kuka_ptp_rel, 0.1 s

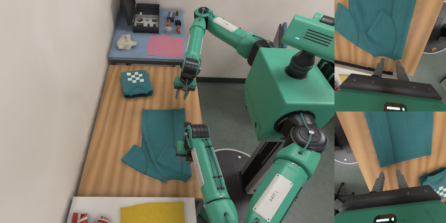R joints 93 54 -104 133 -104 79 -10, 438 -209 124, 12 0 -99, 99 0 12, 35. L joints 79 49 -89 131 74 -89 -9, 440 178 122, 12 0 -99, -99 1 -12, 33. Torso joints 626. Base. Camera 566 645 999, -5 -65 -76, -100 1 5

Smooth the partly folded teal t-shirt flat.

R: PTP_REL {A1 0.29, A2 -1.06, A3 -0.48, A4 -2.76, A5 1.03, A6 -0.71, A7 -1.77}
L: PTP_REL {A1 0.40, A2 -1.55, A3 -0.20, A4 -3.60, A5 0.86, A6 0.68, A7 -1.97}
L: GRIP(35.1)
SET_torso({t1 1.3})
